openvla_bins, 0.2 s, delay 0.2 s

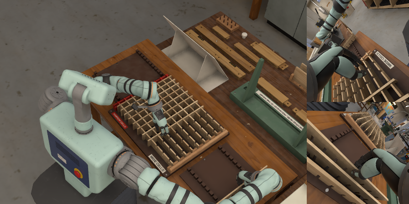R 376 354 1678, 1 63 78, -60 -62 50, 2, tips 12 32 104, 17 46 105, 3 46 105. L 29 128 1728, 0 62 79, -60 -63 49, 19, tips 13 -23 104, 17 -55 105, 3 -55 105. Base. Camera 1585, 0 -62 -78

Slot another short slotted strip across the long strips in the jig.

128 115 112 128 128 128 0 128 128 128 128 128 128 128 128 128 128 128 128 128 128 128 62 128 128 128 128 128 128 128 128 128 128 128 128
